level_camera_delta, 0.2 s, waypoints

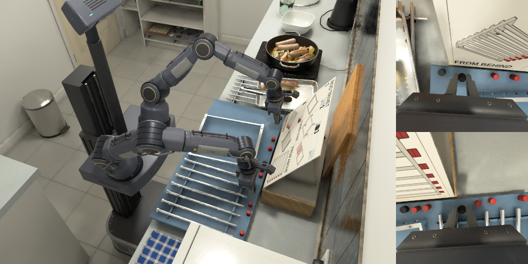R 160 1059 692, 19 98 -8, -39 0 -92, 19. L 317 1059 1063, 19 98 -8, -38 0 -93, 19. Base. Camera 1164, -3 73 69, 100 5 0

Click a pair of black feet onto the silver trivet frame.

R470490530500499500481 L460480480501500501482 B501500501
